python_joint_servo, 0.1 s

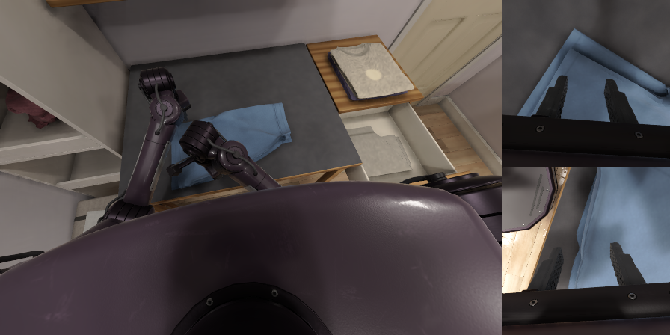R joints 3 -6 -45 112 -10 -113 -66, 351 67 240, 9 5 -99, 87 48 11, 56. L joints 25 10 -28 93 34 -106 21, 564 168 245, 21 12 -97, 49 -87 0, 44. Torso joints 731. Base. Camera 111 -11 776, 38 -8 -92, -20 -98 0
right.servo_j([0.061, -0.108, -0.777, 1.949, -0.167, -1.965, -1.144])
right.gripper.move(0.056)
left.servo_j([0.442, 0.178, -0.493, 1.632, 0.598, -1.851, 0.361])
left.gripper.move(0.044)
torso.move(0.731)
base.move(0.000, 0.000, 0.000)

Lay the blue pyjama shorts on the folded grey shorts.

right.servo_j([0.062, -0.110, -0.777, 1.946, -0.167, -1.965, -1.143])
left.servo_j([0.442, 0.177, -0.491, 1.629, 0.598, -1.849, 0.359])
base.move(0.001, 0.011, -0.050)
